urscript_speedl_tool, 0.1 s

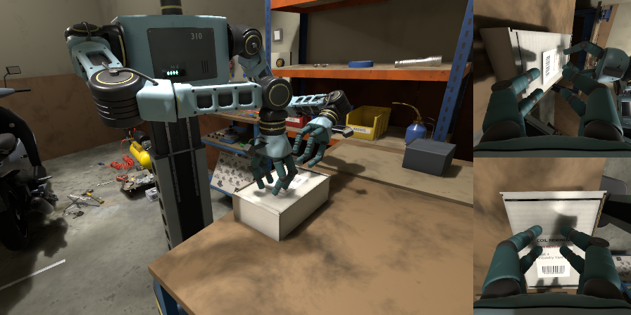R 71 308 555, 0 100 0, -71 0 71, 25, tips 19 -22 132, 19 19 131, -19 20 131, -19 -24 132. L 174 284 664, -60 50 -62, -35 -87 -36, 32, tips 19 22 131, 19 -26 132, -19 -22 131, -19 23 131. Base. Camera 1257, -2 39 92, 100 6 0

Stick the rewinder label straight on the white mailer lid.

speedl(in_tool([-0.129, 0.006, 0.030, 0.00, 0.00, 0.00]), a=5) # right
rq_move(199) # right
set_thumb([0.002, 0.014, -0.008]) # right
set_index([0.000, 0.000, 0.000]) # right
set_middle([0.000, 0.000, 0.000]) # right
set_ring([0.000, 0.019, -0.003]) # right
speedl(in_tool([-0.003, -0.002, -0.005, 0.00, 0.00, 0.00]), a=5) # left
rq_move(182) # left
set_thumb([0.000, 0.000, 0.000]) # left
set_index([0.000, 0.000, 0.000]) # left
set_middle([0.000, 0.000, 0.000]) # left
set_ring([0.000, 0.000, 0.000]) # left
set_base([0.000, 0.000, 0.00])
